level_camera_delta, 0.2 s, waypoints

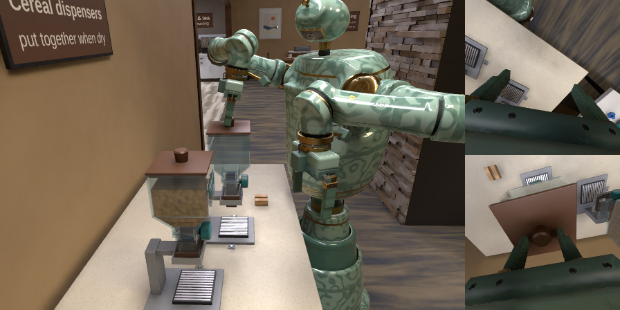R -19 233 885, -21 98 1, -4 0 -100, 50. L 162 337 579, 0 100 0, 29 0 -96, 110. Base. Camera 1375, -1 37 93, 100 3 0

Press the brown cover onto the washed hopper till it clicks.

R501465516500500500500 L500500500500500500500 B500500500
